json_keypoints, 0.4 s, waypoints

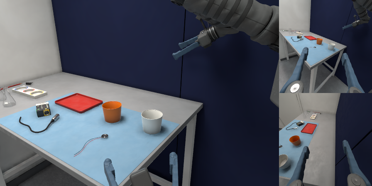R 372 -560 292, 82 -29 -50, -21 -95 22, 124. L 455 137 167, 27 -96 -7, -96 -27 2, 124. Camera 399 485 464, 15 -92 -36, -99 -16 -1
{"right": {"points": [273.4, -524.9, 351.9, 386.4, -490.9, 276.7, 356.8, -628.3, 308.0]}, "left": {"points": [423.3, 252.5, 176.1, 385.9, 117.9, 168.3, 524.6, 156.5, 166.0]}}

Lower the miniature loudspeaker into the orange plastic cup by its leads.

{"right": {"points": [352.0, -521.9, 343.5, 441.7, -466.0, 251.7, 467.0, -594.7, 311.1]}, "left": {"points": [423.4, 252.6, 176.1, 385.9, 118.0, 168.4, 524.6, 156.5, 166.0]}}
